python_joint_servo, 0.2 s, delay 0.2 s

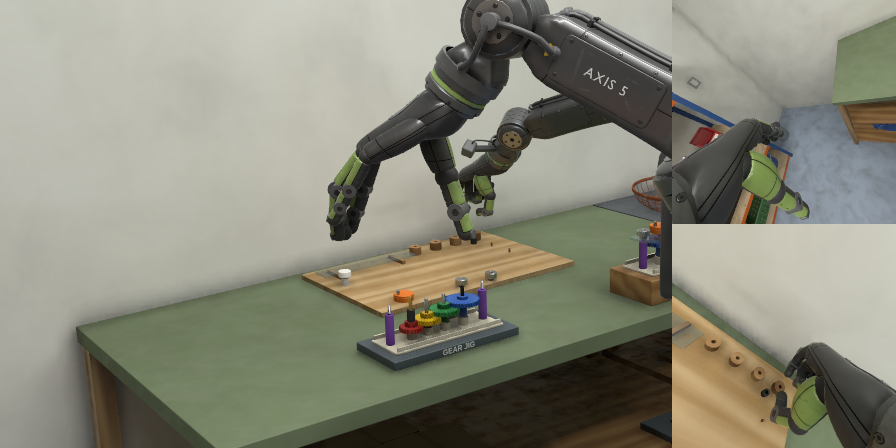R joints 89 73 -110 61 75 -36 39, 515 -665 920, 5 -3 -100, 79 -61 6, 13, tips 17 28 106, 17 67 108, 6 44 74, -10 40 66, -21 39 60. L joints 60 112 -27 110 109 -81 9, 312 474 1225, 0 0 -100, -100 0 0, 96, tips 15 12 123, 21 -106 124, 4 -106 125, -13 -107 122, -28 -104 102. Torso joints 449. Base. Camera 6 1472 1517, 34 -90 -26, -94 -34 -6
right.servo_j([1.554, 1.283, -1.921, 1.061, 1.307, -0.637, 0.689])
right.gripper.move(0.013)
right.move_thumb(0.017, 0.028, 0.106)
right.move_index(0.017, 0.067, 0.108)
right.move_middle(0.006, 0.044, 0.074)
right.move_ring(-0.010, 0.040, 0.066)
right.move_little(-0.021, 0.039, 0.060)
left.servo_j([1.054, 1.960, -0.479, 1.923, 1.894, -1.412, 0.159])
left.gripper.move(0.096)
left.move_thumb(0.015, 0.012, 0.123)
left.move_index(0.021, -0.106, 0.124)
left.move_middle(0.004, -0.106, 0.125)
left.move_ring(-0.013, -0.107, 0.122)
left.move_little(-0.028, -0.104, 0.102)
torso.move(0.449)
base.move(0.000, 0.000, 0.000)

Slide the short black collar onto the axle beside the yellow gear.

right.servo_j([1.460, 1.236, -1.925, 0.984, 1.341, -0.551, 0.698])
right.move_thumb(0.017, 0.027, 0.106)
right.move_index(0.017, 0.068, 0.108)
right.move_ring(-0.010, 0.041, 0.066)
left.servo_j([1.054, 1.960, -0.480, 1.923, 1.894, -1.412, 0.159])
